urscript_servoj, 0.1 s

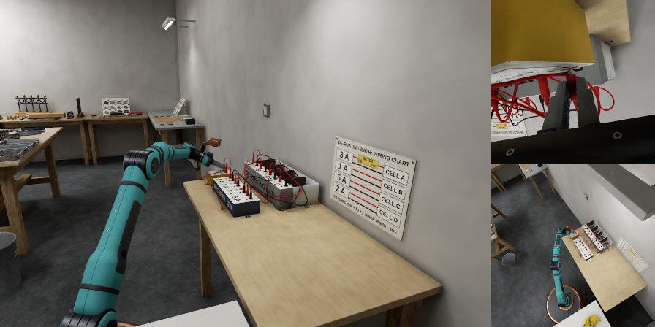R joints -49 40 63 -68 76 98, 866 622 97, 78 -47 -41, 52 85 0, 10. Camera 76 -890 619, 51 81 -28, 85 -53 1
servoj([-0.8560, 0.6927, 1.0956, -1.1869, 1.3297, 1.7105])
rq_move(231)

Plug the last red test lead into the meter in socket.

servoj([-0.8558, 0.6969, 1.1122, -1.1910, 1.3217, 1.7294])
rq_move(255)
